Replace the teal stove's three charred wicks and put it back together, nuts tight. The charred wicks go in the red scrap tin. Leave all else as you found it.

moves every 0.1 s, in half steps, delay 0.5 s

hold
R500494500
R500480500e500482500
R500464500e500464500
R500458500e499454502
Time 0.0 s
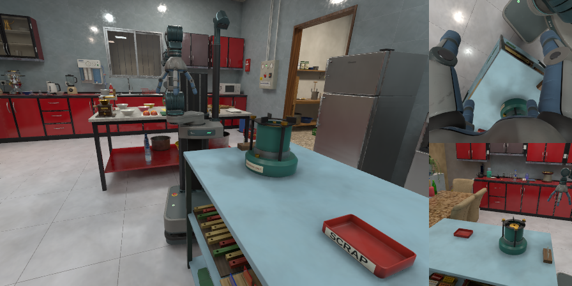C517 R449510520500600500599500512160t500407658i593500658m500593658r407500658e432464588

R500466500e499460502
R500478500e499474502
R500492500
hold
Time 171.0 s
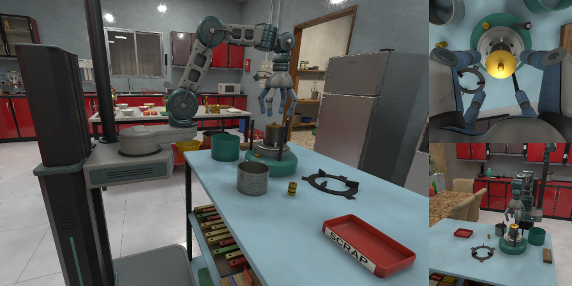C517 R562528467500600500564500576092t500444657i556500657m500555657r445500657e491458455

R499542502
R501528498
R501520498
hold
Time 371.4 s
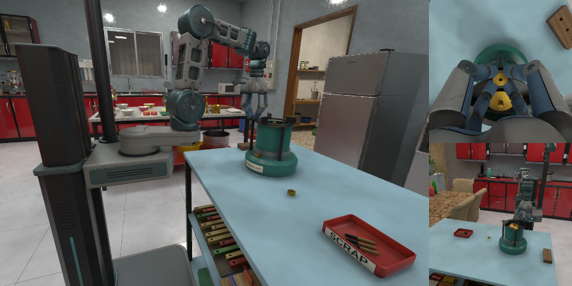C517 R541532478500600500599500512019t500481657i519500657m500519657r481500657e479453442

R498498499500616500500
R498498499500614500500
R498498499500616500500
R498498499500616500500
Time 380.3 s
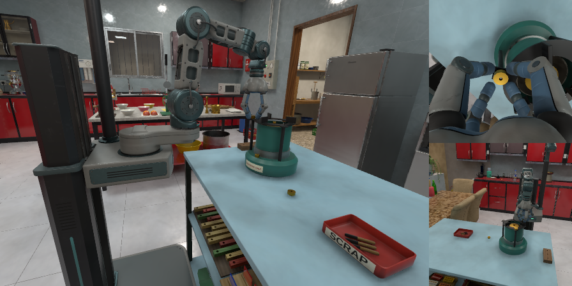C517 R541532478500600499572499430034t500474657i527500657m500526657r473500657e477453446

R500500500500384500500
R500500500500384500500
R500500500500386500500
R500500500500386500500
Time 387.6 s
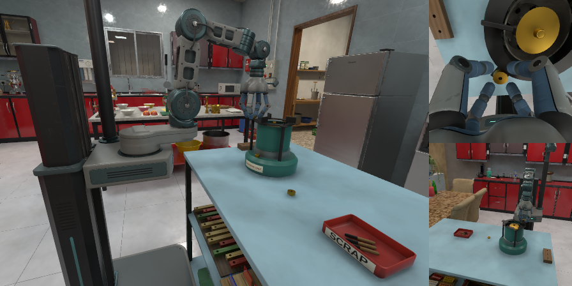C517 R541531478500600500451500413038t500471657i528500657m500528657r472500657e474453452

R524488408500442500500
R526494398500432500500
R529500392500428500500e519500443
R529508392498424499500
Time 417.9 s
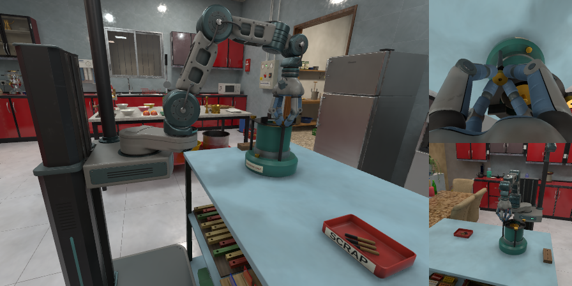C517 R564533444500600500499500600019t500480656i519500656m500519656r481500657e495458426

R498498499500616500500
R498498499500616500500
R498498499500616500500
R497498501500614500500
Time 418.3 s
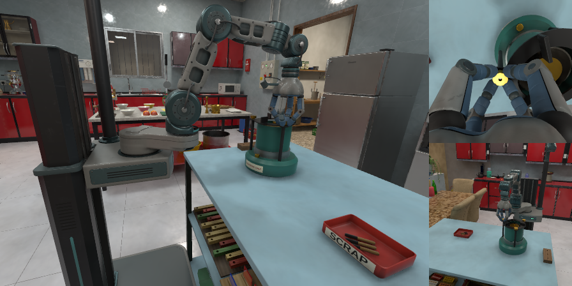C517 R564533444500600500573500568019t500480656i519500656m500519656r481500657e494457428

R497498501500614500500
R497498501500616500500e498498510
R497498501500616500500
R497498501500614500500
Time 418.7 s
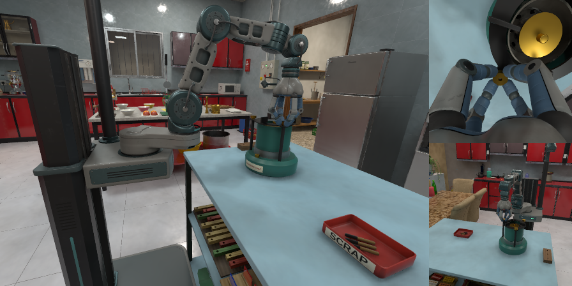C517 R564533444500600500600500492019t500480656i519500656m500519657r481500657e494457432

R497498501500616500500
R497498501500616500500
R497498501500616500500
R499498502500614500500
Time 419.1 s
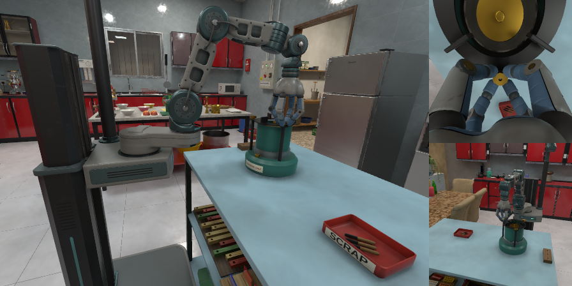C517 R564533444500600500562500421019t500480656i519500656m500519656r481500657e493457434

R499498502500614500500
R499498502500606500500
R499496502498594499500t500513493i479500488m500479488r523500487
R499496502498568499500t500505498i492500496m500493496r508500496
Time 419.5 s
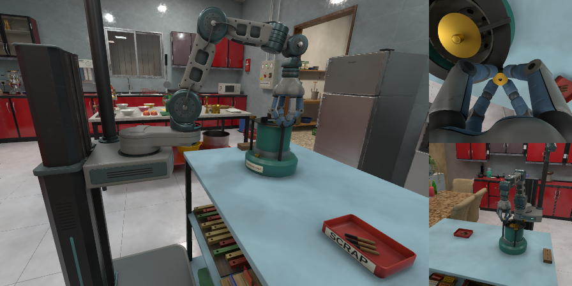C517 R564533444500600500484500401019t500480656i519500656m500519656r481500657e493456438

R500498500500542500500t500499500i501500500m500501500r499500500
R500498500500506500500t500497500i503500500m500503500r497500500
R500498500500474500500t500496500i504500500m500504500r496500500
R500498500500442500500
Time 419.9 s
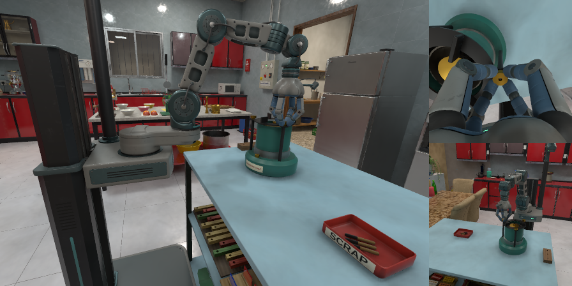C517 R564533444500600500421500439019t500480656i519500656m500519656r481500657e493457441

R500498500500416500500m500503500r496500500e500498480
R500500500500398500500t500499500i502500500m500503500
R499500497500390500500t500499500r497500500
R500500500500386500500t500498501i502500501m500502501
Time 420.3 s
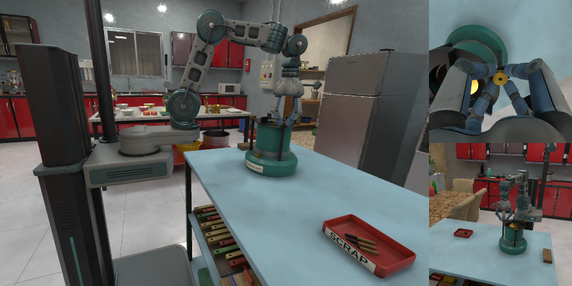C517 R564532444500600500415500447026t500477657i523500657m500522657r478500657e493457442

R500500500502384501500
R500500500502384501500
R500500500500384500500
R500500500500386500500
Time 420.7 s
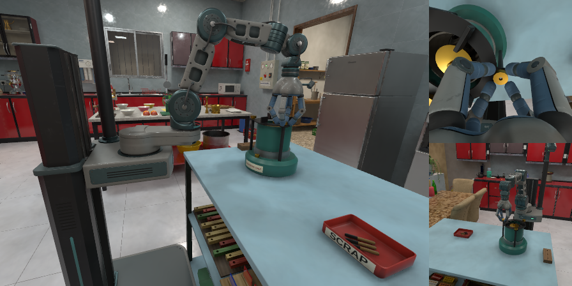C517 R564532444500600499467499406031t500475657i525500657m500525657r474500657e493456438

R500500500500386500500
R501500498502384501500
R500500500500384500500
R500500500500386500500
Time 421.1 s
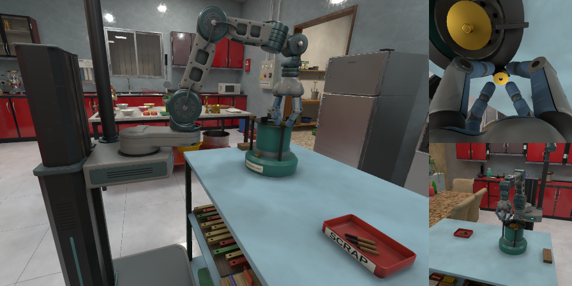C517 R564532444500600500548500412034t500473658i527500658m500527658r473500657e493456435

R500500500500386500500
R500500500500384500500
R500500500500384500500
R500500500500386500500
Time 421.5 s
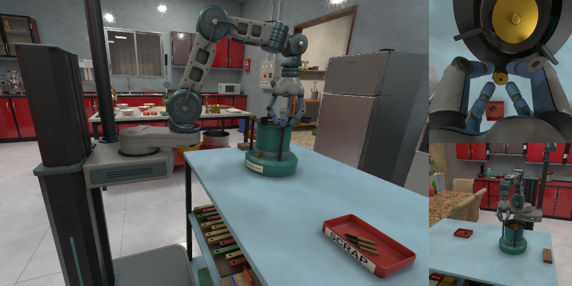C517 R564532444500600500597500476034t500473658i527500658m500527658r473500657e493457432

R500500500500386500500
R500500500500384500500
R500500500500384500500e504506482
R500500500500384500500
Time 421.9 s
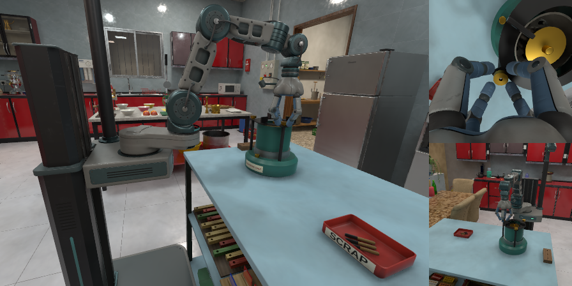C517 R564532444500600500584500555034t500473658i527500658m500527658r473500657e494457429

R498500499500386500500
R499498502500386500500
R499500502500386500500
R501500498500394500500
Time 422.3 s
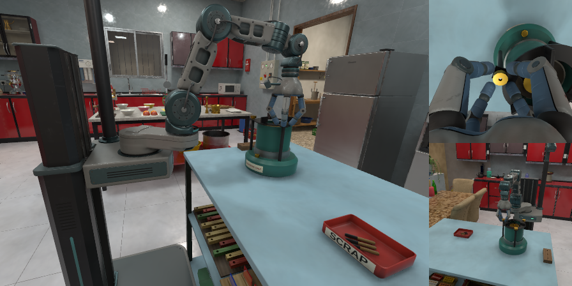C517 R564532444500600500516500599034t500473658i527500658m500527658r473500657e494458426

R501500498500406500500t500505500i494500500m500494500r505500500
R500498500500430500500
R499500502500456500500t500506500i494500500m500494500r505500500
R500500500500478500500t500506500i494500500m500494500r505500500
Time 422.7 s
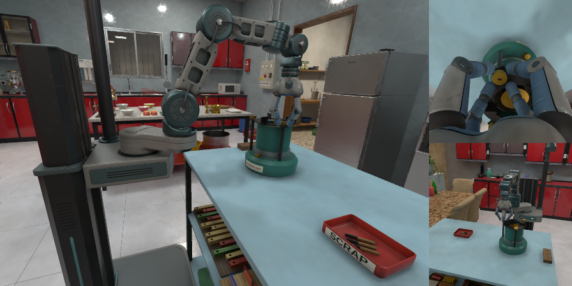C517 R564532444500600500439500579034t500473658i527500658m500527658r473500657e495459424

Rt500500499i499500500m500494500r505500500
Rt500504498i494500497m500494497r505500498
Rt500512494i482500491m500483491r516500492
Rt500519491i472500484m500474484r525500485
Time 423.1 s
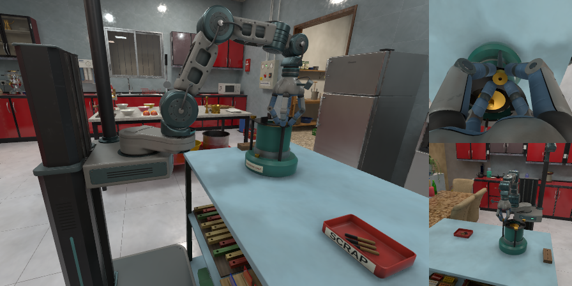C517 R564532444500600500407500538025t500477658i522500658m500521658r477500657e495459423

R500500500500510500500t500521489i470500481m500470481r528500482
R500500500500524500500i471500482
R500500500500546500500r527500483
R500498500500572500500
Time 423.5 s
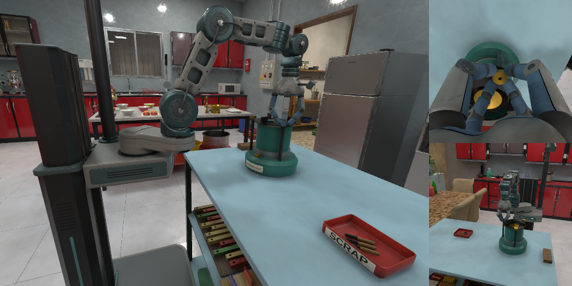C517 R564532444500600500406500535021t500479657i520500658m500519658r480500658e495459423

R500498500500594500500
R500498500500608500500
R500498500498614499500
R498498499498616499500e498498505
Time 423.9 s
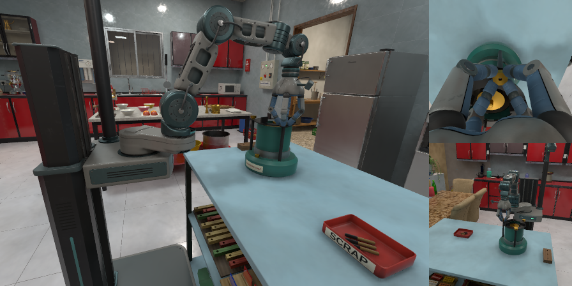C517 R564532444500600500413500550019t500480657i519500657m500518657r481500657e495459423

R498498499500616500500
R498498499500616500500
R498498499500618500500
R498498499500616500500
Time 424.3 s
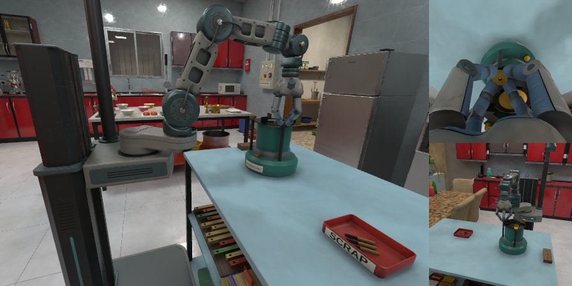C517 R564532444500600500469500595019t500480657i519500657m500518657r481500657e495458426

R498498499500616500500
R498498499500616500500
R498498499500616500500
R498498499500616500500
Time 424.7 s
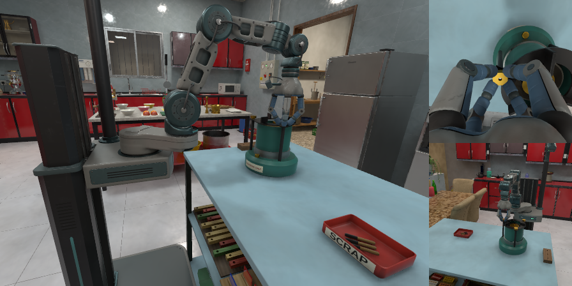C517 R564532444500600500550500587019t500480657i519500657m500519657r481500657e494458427

R498498499500616500500
R498498499500616500500
R497498501500616500500
R497498501500616500500
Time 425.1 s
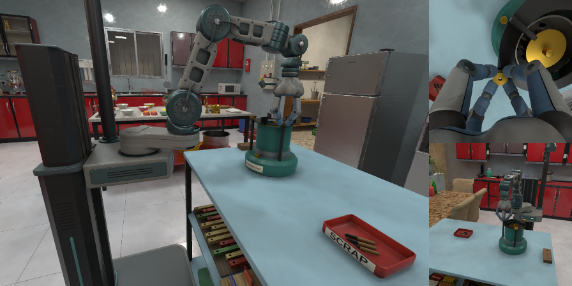C517 R564533444500600500598500522019t500480657i519500657m500519657r481500657e494457430

R497498501500616500500
R497498501500616500500
R497498501500612500500e500500511
R497498501500606500500
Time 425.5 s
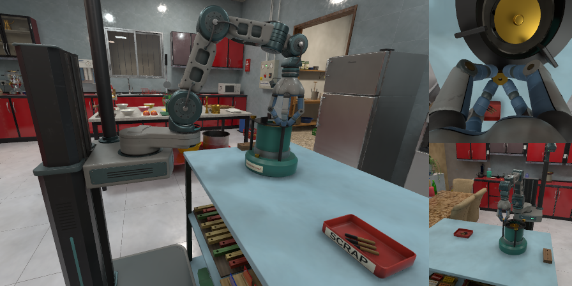C517 R564533444500600500582500443019t500480657i519500657m500519657r481500657e493457433

R497498501500594500500t500518490
R497498501500582500500
R497498501500570500500
R499498502500560500500
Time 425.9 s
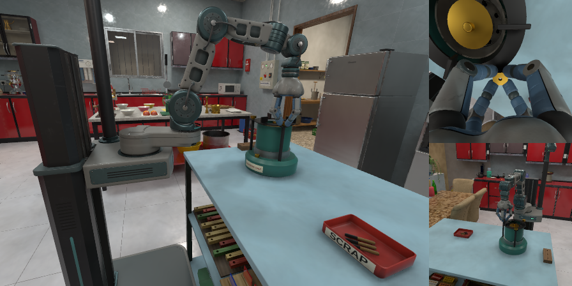C517 R564533444500600500514500401019t500480657i519500657m500519657r481500657e493456436

R499498502500548500500
R499498502500538500500
R499498502500530500500
R499498502500522500500
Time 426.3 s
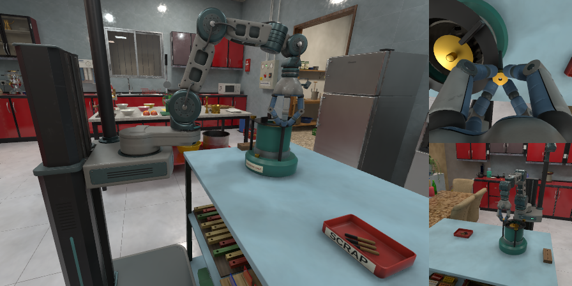C517 R564533444500600500455500411019t500480657i519500657m500519657r481500657e492456439

R499498502500514500500
R499498502500508500500
hold
hold
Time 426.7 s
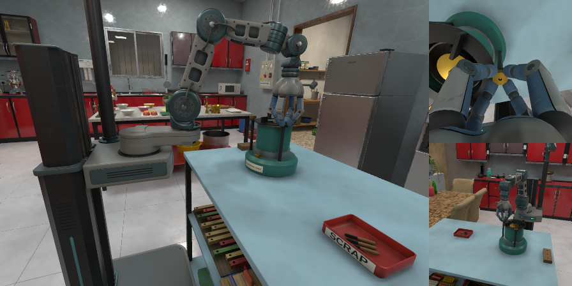C517 R564533444500600500432500426020t500480657i519500657m500519657r481500657e492456440

Rt500510496i484500492m500484492r515500493
Rt500501500i501500500m500501500r501500500
Rt500498500i502500500m500502500r498500500
Rt500496500i504500500m500504500r496500500
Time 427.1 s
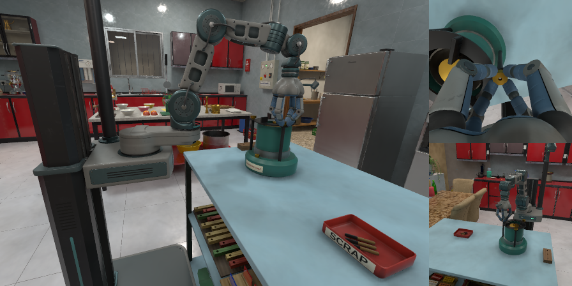C517 R564533444500600500428500430020t500480657i519500657m500519657r481500657e492456441

Rt500493499i507500499m500508499r492500499
Rt500493500i507500499m500508499r493500500
Rt500496500i504500499m500505499
Ri501500500m500502500
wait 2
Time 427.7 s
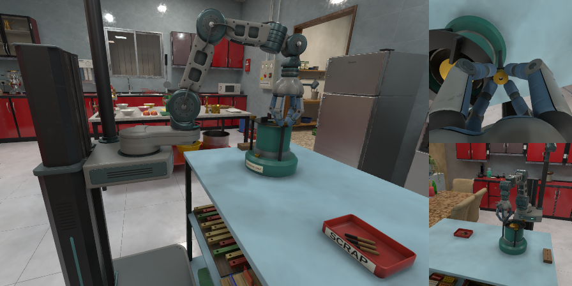C517 R564532444500600500428500431027t500476657i524500658m500523658r477500657e492456441

R500490500
R499478497
R494462495500494500500
R485450489500484500500
R468450474500464500500
R448458459500442500500
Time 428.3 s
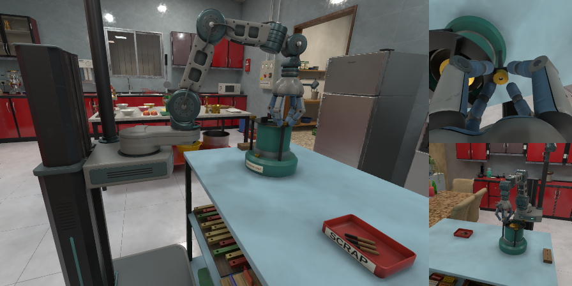C517 R564532444500600500428500431039t500471657i529500657m500529657r472500657e492456441

R432462447501426503500
R425462442499416502500t500494500i507500500m500506500r493500500
R424462440499412502500t500482500i519500500m500518500r481500500e427492456
R426462440499414502500t500476500i525500500m500524500r475500500
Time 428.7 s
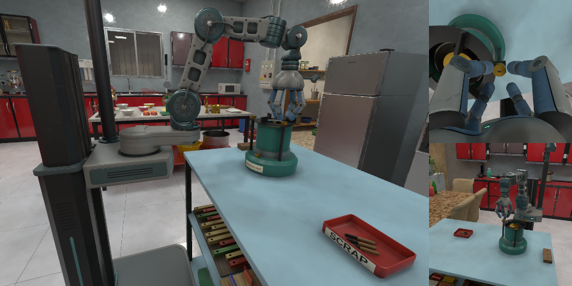C517 R562524443501600500433500425039t500471657i528500657m500529657r472500657e488455439

R435464445501424503500
R448468455501438503500m500511500
R466476469499456502500
R480486480499472502500
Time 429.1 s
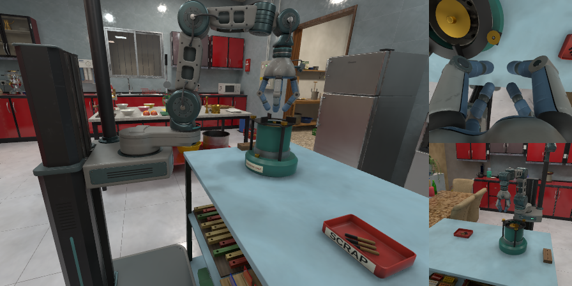C517 R548516432501600500482500402045t500468657i532500657m500532657r468500657e473453431

R491494491t500499500
hold
R500498500500500500500
hold
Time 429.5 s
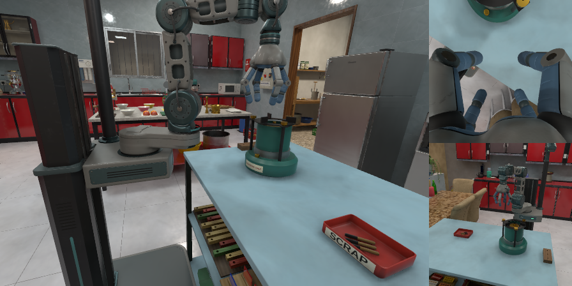C517 R536509421501600500532500405088t500446657i553500657m500553658r446500657e463453426

hold
hold
hold
hold
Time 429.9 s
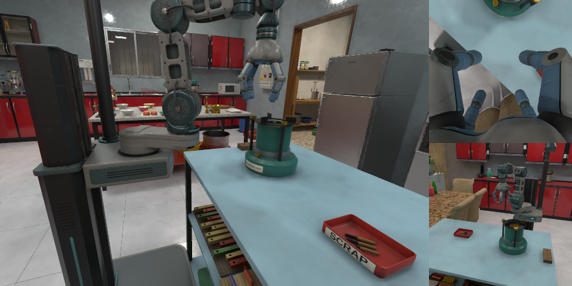C517 R534507419500600500540500408089t500446657i554500657m500554658r446500657e463453425

hold
hold
hold
hold
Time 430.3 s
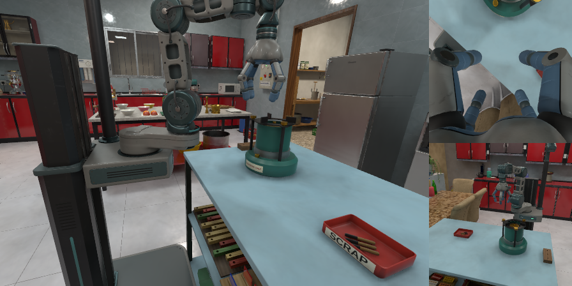C517 R534507419500600500540500408089t500446657i554500657m500554658r446500657e463453425

hold
hold
hold
hold
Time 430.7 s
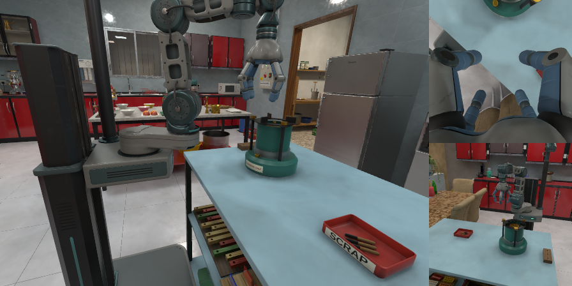C517 R534507419500600500540500408089t500446657i554500657m500554658r446500657e463453425

done
